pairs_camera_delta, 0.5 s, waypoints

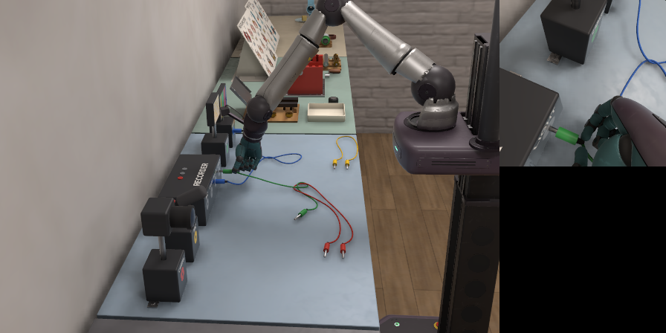R -46 26 1890, -36 93 0, 11 4 99, 2, tips 18 34 106, 18 59 108, 6 43 73, -10 41 64, -22 39 58. Base. Camera 864, -4 -90 -42

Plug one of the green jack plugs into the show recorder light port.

position x=-3 y=+0 z=+1 grip=-2 thumb thumb_x=+0 thumb_y=+4 thumb_z=+0 index index_x=+0 index_y=-3 index_z=+0 middle middle_x=+0 middle_y=+0 middle_z=+1 ring ring_x=+0 ring_y=+0 ring_z=+2 little little_x=+1 little_y=+0 little_z=+2 | base forward=+0 left=+0 turn_left=+0.0
